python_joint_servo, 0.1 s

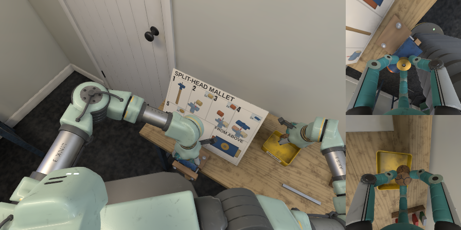R joints -30 58 31 101 -145 89 -135, 320 -605 109, 30 -5 -95, 22 -97 12, 32, tips 0 -24 145, 20 12 145, -21 12 146. L joints 90 -18 -112 96 110 -81 167, 304 -173 153, 0 0 -100, -87 -50 0, 25, tips 0 22 146, 17 -10 146, -18 -10 146. Torso joints 485. Base. Camera 41 -122 964, 49 -2 -87, -16 -99 -6
right.servo_j([-0.521, 1.008, 0.541, 1.770, -2.535, 1.551, -2.363])
right.gripper.move(0.032)
right.move_thumb(0.000, -0.024, 0.145)
right.move_index(0.020, 0.012, 0.145)
right.move_middle(-0.021, 0.012, 0.146)
left.servo_j([1.563, -0.313, -1.956, 1.671, 1.920, -1.406, 2.916])
left.gripper.move(0.025)
left.move_thumb(0.000, 0.022, 0.146)
left.move_index(0.017, -0.010, 0.146)
left.move_middle(-0.018, -0.010, 0.146)
torso.move(0.485)
base.move(0.000, 0.000, 0.000)

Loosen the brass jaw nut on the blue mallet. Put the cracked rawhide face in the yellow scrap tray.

right.servo_j([-0.483, 0.973, 0.473, 1.727, -2.552, 1.490, -2.362])
right.gripper.move(0.017)
right.move_thumb(-0.001, -0.008, 0.139)
right.move_index(0.002, 0.001, 0.136)
right.move_middle(-0.001, 0.001, 0.135)
left.servo_j([1.565, -0.313, -1.955, 1.673, 1.922, -1.407, 2.916])
left.gripper.move(0.010)
left.move_thumb(-0.001, 0.009, 0.141)
left.move_index(0.003, 0.000, 0.138)
left.move_middle(-0.002, -0.001, 0.138)
